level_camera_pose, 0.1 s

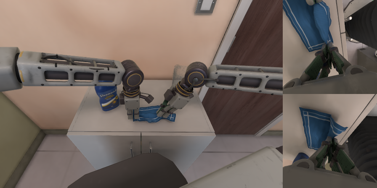R 99 465 353, -39 92 -2, 7 0 -100, 2. L -37 474 349, 0 100 0, 8 0 -100, 2. Camera 542, 0 70 72, 100 0 0
R525616338461592498507500400002 L491619337500600500508500400002

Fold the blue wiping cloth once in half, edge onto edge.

R525616341461592497507500400004 L490618340500600500508500400003
